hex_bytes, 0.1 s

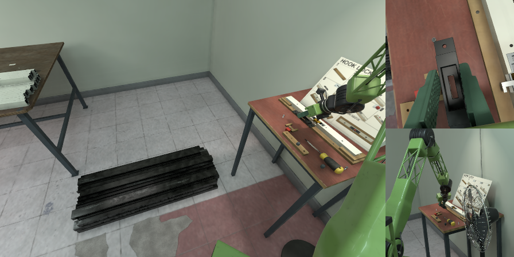R 558 598 692, -18 82 54, 95 1 31, 27. Camera 1519, 0 71 71, 100 0 0

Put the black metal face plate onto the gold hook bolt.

7DE91D7E6800800800FFF
